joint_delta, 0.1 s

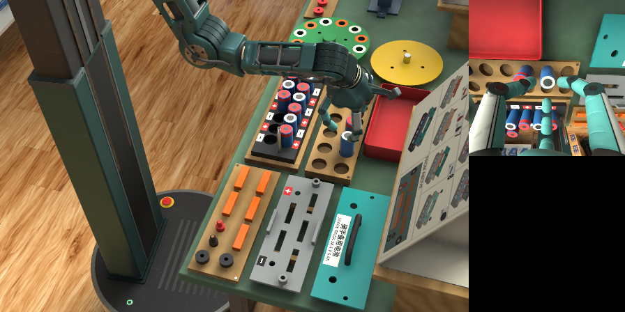R joints 9 17 83 36 -82 116, 512 -6 100, 0 0 -100, -57 -82 0, 42, tips 0 -29 153, 25 14 152, -25 15 153. Torso joints 803. Base. Camera 563 -1014 1114, -21 64 -74, 97 22 -8

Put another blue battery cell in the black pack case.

R502504494500501495499i500500500m500500500 B500500500
